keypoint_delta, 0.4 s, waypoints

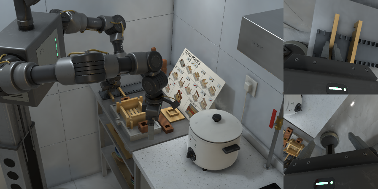R 49 942 1153, 0 100 0, -19 0 -98, 110. L -201 1292 1919, -20 87 46, 92 0 39, 12. Base. Camera 1316, 0 56 83, 100 0 0

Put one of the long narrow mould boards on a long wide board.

R500500500 L500492500490500496511500505 B500500500
